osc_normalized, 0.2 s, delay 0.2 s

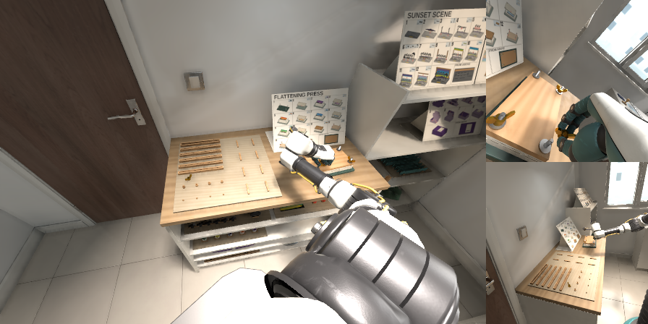R 264 -690 103, -13 -24 -96, -46 -84 27, 7, tips 15 37 124, 24 58 125, 6 59 124, -10 43 56, -22 42 50. Base. Head -40 46. Camera 53 -59 707, 53 -44 -72, -64 -77 0

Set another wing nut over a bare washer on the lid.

[0.003, -0.006, -0.026, 0.007, -0.005, -0.012, 1.00, 0.000, 0.000, 0.000, 0.003, 0.007, 0.003, 0.000, 0.000, 0.000, 0.000, 0.000, 0.000, 0.000, 0.000, 0.000, 0.000, 0.000, 0.000, 0.000, 0.000]
